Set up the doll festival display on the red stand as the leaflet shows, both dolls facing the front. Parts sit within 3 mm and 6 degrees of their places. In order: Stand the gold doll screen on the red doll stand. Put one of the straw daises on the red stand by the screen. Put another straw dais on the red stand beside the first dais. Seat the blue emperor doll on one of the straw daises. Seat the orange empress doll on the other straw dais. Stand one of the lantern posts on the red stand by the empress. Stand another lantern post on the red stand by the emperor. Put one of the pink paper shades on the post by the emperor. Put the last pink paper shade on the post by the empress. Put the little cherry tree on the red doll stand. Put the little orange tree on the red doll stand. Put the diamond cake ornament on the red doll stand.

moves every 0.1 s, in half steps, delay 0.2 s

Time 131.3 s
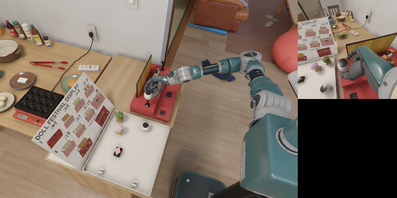C554 R515706410451575455434502575038t516510625i515582626m506544565r490541558l478541552e635651419

R545496469499516502500m500500504r500500502l500500502
R540506462498518503500r500500502
R540510465498520506500r500500502
R542520456499526507500r500500502l501500501
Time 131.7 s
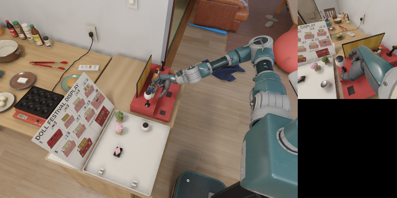C554 R524702409447574460440501580041t515508625i515585626m506543573r490541563l478540557e638631421

R539530444498532509500
R531538438497536510500l500500501
R521542440498538509500l500499501
R511546443498538509500
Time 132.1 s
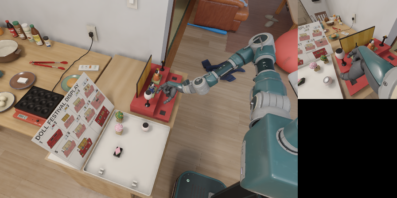C554 R532706401437571469455499589041t515508625i515585626m506543574r490541565l479540558e639632421

R503546444498538509500e499662453
R496548446501538508500r500500501
R488546447501538508500
R482548448498538509500
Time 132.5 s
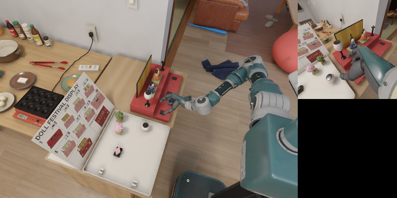C554 R534714390427567486480499598041t515508625i515585626m506543574r490541566l479539559e640662415

R475548448498538509500
R469552448498536509500
R464552449499534507500e441592403
R460548454499530507500e445574404
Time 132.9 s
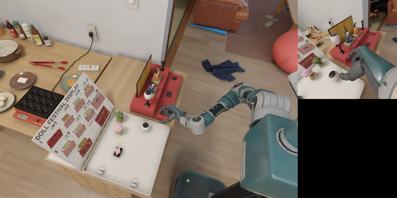C554 R530723380422562506506498600041t515508625i515585626m506543574r490541566l479539559e634691397

R458544462499526507500e458562401
R466536479499518504500e475546415
R473526492499510502500e482526448
R486514499
